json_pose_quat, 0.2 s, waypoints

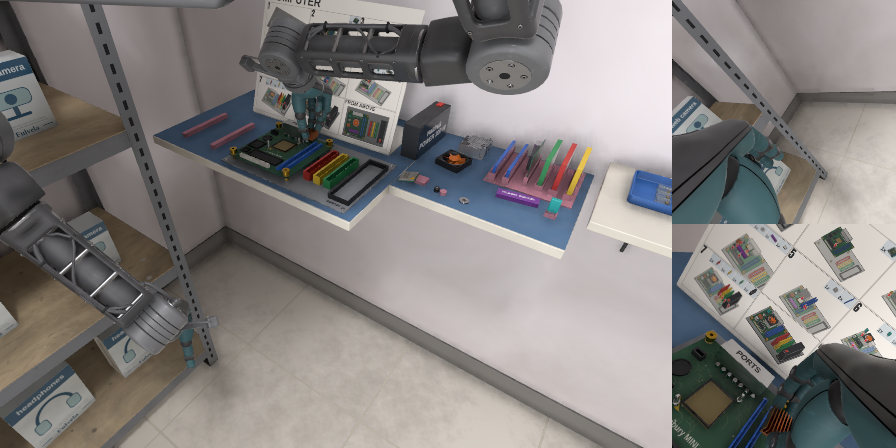R 413 -92 956, -2 1 -100, 96 -29 -2, 21, tips 15 29 124, 24 65 125, 7 64 125, -10 42 56. L 75 111 632, -1 0 -100, -88 -48 1, 96, tips 15 12 123, 21 -106 124, 4 -106 125, -13 -107 122. Camera -371 -267 1364, 76 11 -64, 15 -99 0
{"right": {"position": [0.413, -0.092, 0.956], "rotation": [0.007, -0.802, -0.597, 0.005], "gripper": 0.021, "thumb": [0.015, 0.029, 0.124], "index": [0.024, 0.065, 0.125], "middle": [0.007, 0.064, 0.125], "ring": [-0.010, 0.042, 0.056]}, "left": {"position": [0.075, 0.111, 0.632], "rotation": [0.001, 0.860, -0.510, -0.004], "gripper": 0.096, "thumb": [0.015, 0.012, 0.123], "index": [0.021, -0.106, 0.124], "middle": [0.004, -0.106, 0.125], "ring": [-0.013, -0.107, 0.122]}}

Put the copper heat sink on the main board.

{"right": {"position": [0.423, -0.038, 0.956], "rotation": [0.007, -0.814, -0.580, 0.004], "gripper": 0.006, "thumb": [0.017, 0.050, 0.117], "index": [0.022, 0.055, 0.122], "middle": [0.006, 0.053, 0.120]}}
